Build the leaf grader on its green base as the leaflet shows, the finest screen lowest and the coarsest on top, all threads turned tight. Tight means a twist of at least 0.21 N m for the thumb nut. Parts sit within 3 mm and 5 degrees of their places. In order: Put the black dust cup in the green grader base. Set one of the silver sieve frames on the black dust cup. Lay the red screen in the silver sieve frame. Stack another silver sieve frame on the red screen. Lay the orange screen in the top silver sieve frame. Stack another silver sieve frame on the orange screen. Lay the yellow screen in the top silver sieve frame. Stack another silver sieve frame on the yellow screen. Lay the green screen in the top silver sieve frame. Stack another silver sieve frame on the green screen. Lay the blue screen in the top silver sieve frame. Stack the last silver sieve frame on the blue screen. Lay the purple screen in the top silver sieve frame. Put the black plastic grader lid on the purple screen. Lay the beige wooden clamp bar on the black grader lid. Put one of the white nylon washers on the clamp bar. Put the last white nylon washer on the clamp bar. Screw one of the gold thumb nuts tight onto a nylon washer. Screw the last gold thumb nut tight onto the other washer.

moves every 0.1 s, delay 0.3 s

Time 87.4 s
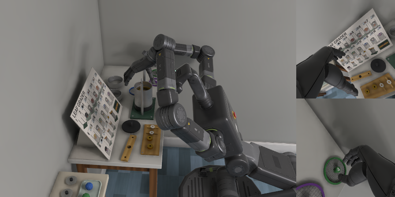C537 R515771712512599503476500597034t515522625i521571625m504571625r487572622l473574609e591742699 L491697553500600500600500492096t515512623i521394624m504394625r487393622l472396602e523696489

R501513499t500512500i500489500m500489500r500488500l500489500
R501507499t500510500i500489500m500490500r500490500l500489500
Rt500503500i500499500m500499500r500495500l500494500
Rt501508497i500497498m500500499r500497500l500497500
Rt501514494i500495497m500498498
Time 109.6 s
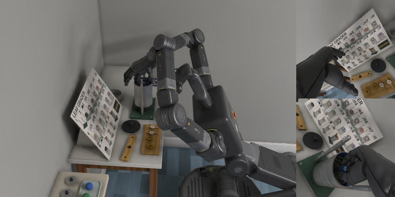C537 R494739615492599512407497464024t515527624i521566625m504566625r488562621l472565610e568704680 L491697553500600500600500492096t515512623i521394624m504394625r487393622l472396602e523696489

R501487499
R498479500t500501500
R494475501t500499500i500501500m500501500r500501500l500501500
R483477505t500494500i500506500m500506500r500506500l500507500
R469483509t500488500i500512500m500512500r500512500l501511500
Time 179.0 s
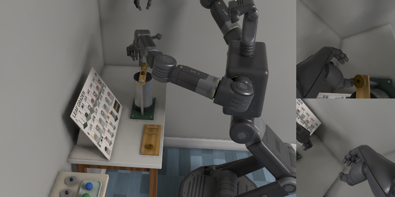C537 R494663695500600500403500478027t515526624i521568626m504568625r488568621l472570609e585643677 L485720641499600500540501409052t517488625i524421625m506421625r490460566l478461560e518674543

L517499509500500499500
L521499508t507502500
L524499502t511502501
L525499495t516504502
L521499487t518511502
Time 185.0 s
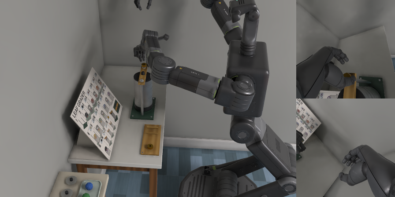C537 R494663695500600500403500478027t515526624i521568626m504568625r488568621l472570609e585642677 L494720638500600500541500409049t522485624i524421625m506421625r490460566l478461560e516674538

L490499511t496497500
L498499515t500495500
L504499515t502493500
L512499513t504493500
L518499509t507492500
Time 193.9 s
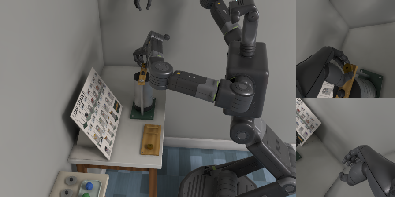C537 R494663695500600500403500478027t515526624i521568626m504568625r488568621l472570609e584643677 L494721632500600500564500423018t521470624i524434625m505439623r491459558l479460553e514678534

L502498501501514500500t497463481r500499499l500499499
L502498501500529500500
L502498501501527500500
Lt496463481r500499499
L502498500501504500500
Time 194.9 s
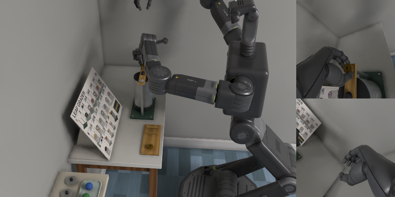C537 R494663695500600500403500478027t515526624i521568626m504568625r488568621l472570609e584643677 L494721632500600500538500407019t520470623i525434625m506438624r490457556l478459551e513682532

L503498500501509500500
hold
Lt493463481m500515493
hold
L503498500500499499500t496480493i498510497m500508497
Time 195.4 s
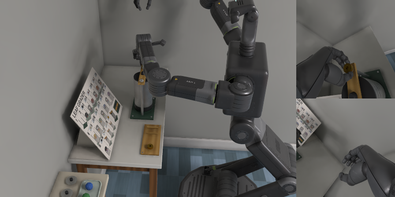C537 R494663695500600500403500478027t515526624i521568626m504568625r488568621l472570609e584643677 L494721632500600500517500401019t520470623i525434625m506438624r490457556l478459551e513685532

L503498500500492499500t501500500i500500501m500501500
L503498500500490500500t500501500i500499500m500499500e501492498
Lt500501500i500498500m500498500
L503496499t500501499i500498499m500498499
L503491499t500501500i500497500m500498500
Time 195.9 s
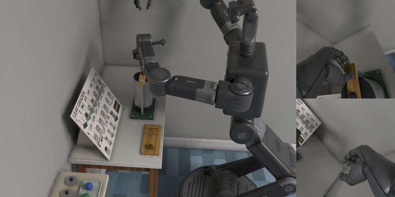C537 R494663695500600500403500478027t515526624i521568626m504568625r488568621l472570609e584643677 L494721632500600500522500402020t520471624i525433625m505438625r490457556l478459551e513684532

L502487499t498509500i500491500m501491500r500501504l500501501
L501486498t496513501i499487501m501484500l501502505
L500489498i499490500m501486500r500502507l500501504
Lt497506500i499497500m500493500l500501503
Lt498502500r500500504l500500502
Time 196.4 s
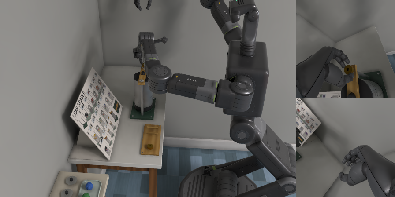C537 R494663695500600500403500478027t515526624i521568626m504568625r488568621l472570609e585643677 L494719633500600500527500404029t520475624i525428625m506433625r490458556l478459551e513681532

L501499499m500501500r500500502
Lr500500502l501500502
hold
Lr500500502l500500502
L502496497l500500502
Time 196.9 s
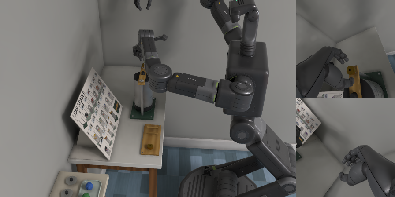C537 R494663695500600500403500478027t515526624i521568626m504568625r488568621l472570609e584643677 L494716633500600500527500404051t516486624i524420625m506420625r490459564l478460557e513680533

L503490494
L507487484
L514488470t500489499i499505500m500504500r500500499l500500499
L519494457500499500500t499498500i500502500m500502500r500501500l501500500
L522502450500497500500t500493499i500504500m500503500e494497449
L523510447500493500500t501481496i499510499m500510498r500500498l500500498e497499448
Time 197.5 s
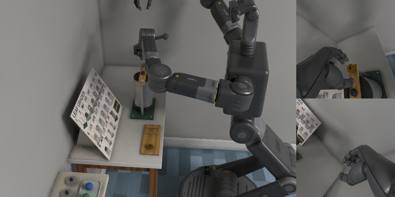C537 R494663695500600500403500478027t515526624i521568626m504568625r488568621l472570609e584643677 L496713629500600500527500404050t516486624i524421625m506420625r490459566l478461559e512679530

L522516447500489499500t500497500i500501500m500501500r500499500l500500501
L519521448500486499500t500506501m500499501r500500501
L515525449499484499500t499513502r500500501l500500501
L512526450499483500500
L508528450500482500500
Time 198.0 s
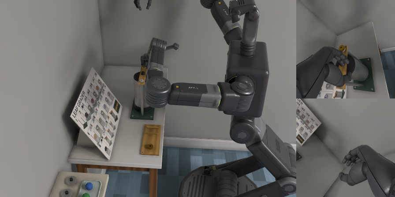C537 R494663695500600500403500478027t515526624i521568626m504568625r488568621l472570609e584642677 L506717604500600501538501407029t516471623i523428625m506427624r490459565l479461559e510678505

L505530451500481500500e511513461
L501531453499480499500e511513465
L499532454499480499500e513515467
L496534455500480500500e515518467
L495534455500481500500
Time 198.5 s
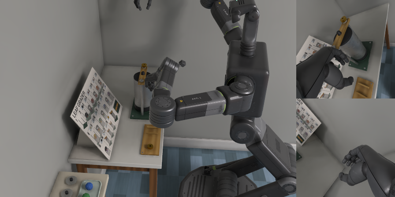C537 R494663695500600500403500478027t515526624i521568626m504568625r488568621l472570609e584643677 L510731579499600501565501424043t515482624i524425625m506424626r490460566l479461559e514685483

L494535455499482500500
L493535454499483500500
L493536454500484500500
L493536456500486500500
L493535456500489500500
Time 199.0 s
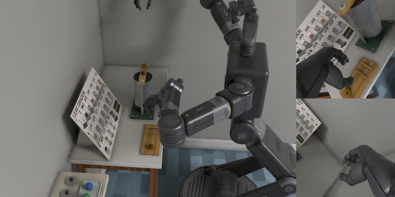C537 R494663695500600500403500478027t515526624i521568626m504568625r488568621l472570609e584643677 L507749556500600500586500449043t515482624i524425625m506424626r490460566l479461559e522694466

L494531461499493500500e524504477
L496522471
L498512483500499501500
L499505493
hold
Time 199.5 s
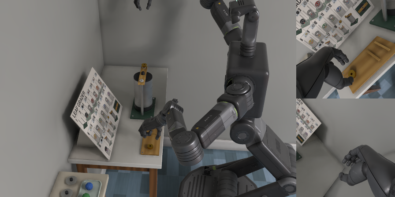C537 R494663694500600500403500478027t515526624i521568626m504568625r488568621l472570609e584643677 L503766535500600500594500467043t515482624i524425625m506424626r490460566l479461559e535700451

hold
L501499500
L501500500
L501505500
L500511501
L500516501
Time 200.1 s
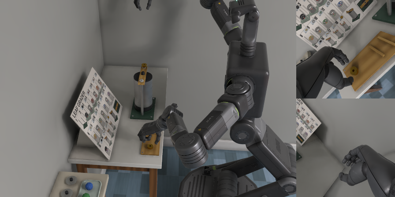C537 R494663695500600500403500478027t515526624i521568626m504568625r488568621l472570609e584643677 L503769533499600500595501467043t515482624i524425625m506424626r490460566l479461559e538700448

L500518501t500496500i500502500m500503500
L501516500t500491500i500508500m500509500
L501513500t500495500i500505500m500505500
Lt500495499i500502500m500502499r500500499
L501502500t500499500i500501500m500502500r499500500
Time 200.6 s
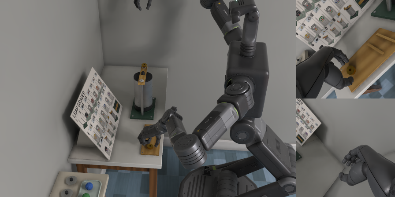C537 R494663695500600500403500478027t515526624i521568626m504568625r488568621l472570609e584643677 L502775533499600500595501467042t515482624i524425625m506425626r490460566l479461559e537703449

Lt500497500i500504500m500505500
Lr500500501
Lt500497500i500504500
Li499500500m500501499
Lt501493498i500502499m500503498r500500498l501500498
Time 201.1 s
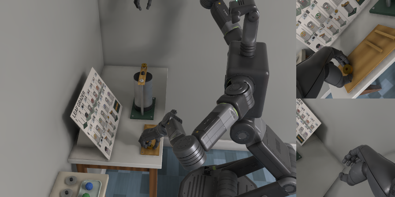C537 R494663695500600500403500478027t515526624i521568626m504568625r488568621l472570609e584643677 L503778533499600500595501467028t515475624i524431625m506432625r490460566l478461559e537705450

L501499500t501491498i500503499m500504498r500500497
Ll501500497
Lt500491498i499505499m500505499r500500497
Lr500500497l500500498
Li499506499r500500497l500500498
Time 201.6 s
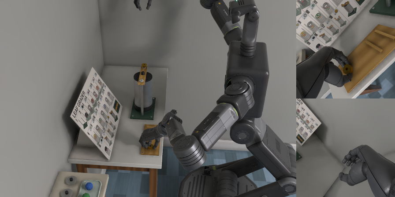C537 R494663695500600500403500478027t515526624i521568626m504568625r488568621l472570609e584643677 L503778533499600500595501467023t515472624i524433625m506435625r490460565l479461558e537705450

Lt501490498m500506499r500500497l500500498
L501495500m500506498r500500497l500499498
L501487500t501489497l500499498
L500474504500499500500r500499498l500499498e496488500
L498462510r500499498l500499498e491484505
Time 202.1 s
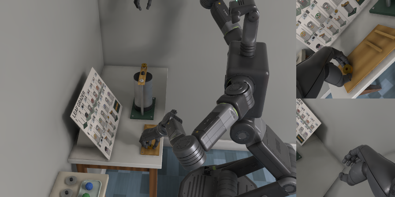C537 R494663695500600500403500478027t515526624i521568626m504568625r488568621l472570609e584643677 L503778533499600500595501467022t515472624i524434625m507435625r490460560l479460554e537705450

L497454519500496500500t502488497i499506498
L496454527500493500500t502487496i499507498r499499499l500499499
L496456533500489499500m499506498
L494457535500486500500r500499499
L494457536500484500500t501487497r500498499e465485549
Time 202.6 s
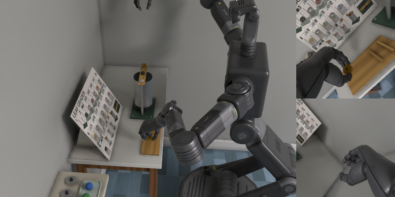C537 R494663694500600500403500478027t515526624i521568626m504568625r488568621l472570609e584643677 L502765537499600500595501470022t515472624i524434625m507436625r490459557l478459551e533700452

L495459536501483500500e469483551
L495460536501484500500e474483552
L495460537501485500500e479481552
L494461537501487500500e484467550
L494461538501490500500e490454547
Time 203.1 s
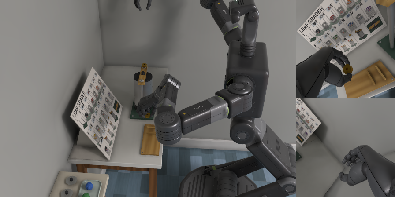C537 R494663695500600500403500478027t515526624i521568626m504568625r488568621l472570609e584643677 L499743555500600501600500494021t515472624i524434625m506436625r490457556l478458551e517694474

L494462538501494500500e496451544
L493464540e500459540
L493470542e501474542
L493479545499499500500e503484547
L495490540
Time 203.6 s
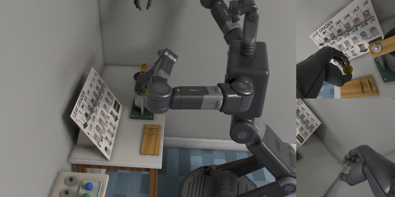C537 R494663695500600500403500478027t515526624i521568626m504568625r488568621l472570609e584643677 L496724575500600502599500514021t515472624i524434625m506436625r490457556l478458551e511676498

L496497530499498501500
L498503516499499501500
L499500506
L500499500500500500500
hold
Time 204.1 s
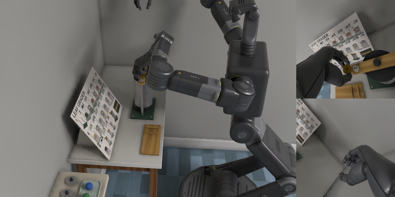C537 R494663695500600500403500478027t515526624i521568626m504568625r488568621l472570609e585642677 L493715596500600501599500516021t515471624i524434625m506436625r490457556l478458551e512668520

hold
L500501500
L499503501
L499505500
L500504499
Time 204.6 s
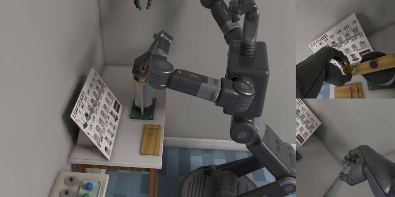C537 R494663695500600500403500478027t515526624i521568626m504568625r488568621l472570609e585642677 L492716597500600500599500517021t515471624i524434625m506436625r490457556l478458551e512669522

L501504498
L501504499
L501504499
L501502499500504500500
L501500499500523500500
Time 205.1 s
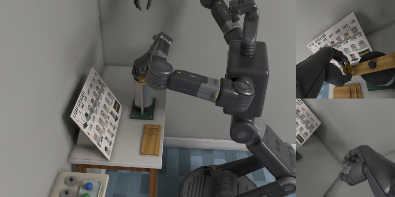C537 R494663695500600500403500478027t515526624i521568626m504568625r488568621l472570609e584642677 L492718598500600500599500517021t515471624i524434625m506436625r490457556l478458551e512670523

L501499499500544500500e495505461
L501499499501555500500
L501499499501554500500e498512456
L501499499501536500500
hold
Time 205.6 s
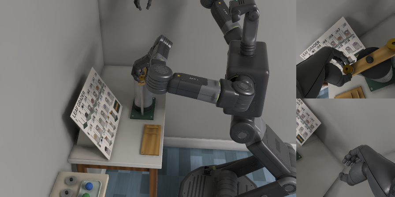C537 R494663695500600500403500478027t515526624i521568626m504568625r488568621l472570609e584643677 L492720598500600499599500487021t515471624i524434625m506436625r490457556l478458551e511672515

L502499500500503500500t501488497m500504499
hold
hold
Lt501494498i499503499m500502499
Lt501500500i500501500m500501500
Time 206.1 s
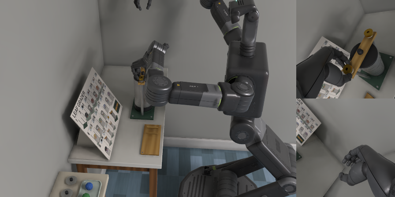C537 R494663695500600500403500478027t515526624i521568626m504568625r488568621l472570609e584643677 L492720598500600500580500440021t515472624i524434625m506436625r490457556l478458551e510675503

L500499500t500501500i500499500m500499500
L498500502t500501500i500498500m500498500
L494500504t500502500i500497500m500497500
L490499505t501501500i500497500m500497500
L486499501t502505500i500492500m500491500r500501504l501502502
L483500496t502506499i500489500m500488500l500501503
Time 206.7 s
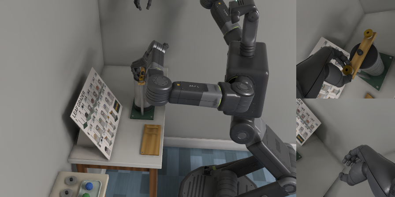C537 R494663695500600500403500478027t515526624i521568626m504568625r488568621l472570609e584643677 L491720599500600500579500439027t514476624i524433625m506435625r490457556l478458551e510675503

L480500497t501503499i500492500r500502507l501502506
L481500502t499499499i500496500m501494500r500500504l500500504
L486499509t499494499r500499503l500501502
L493499515t501491500r500500502l500500502
L502498518t503489500e500497518
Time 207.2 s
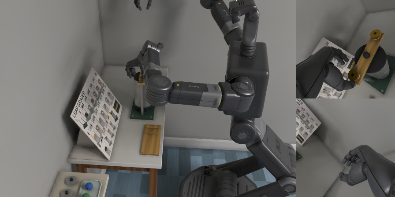C537 R494663695500600500403500478027t515526624i521568626m504568625r488568621l472570609e584643677 L484720599500600500579500439057t516494624i524421625m506422626r490459562l479460555e510676505

L510498517t507490500e501495514
L518499512t511493501r500501501l500500501
L522500504t512500501r500501501
L520501494t509506502
L514500486t505509502r500500501l501500501
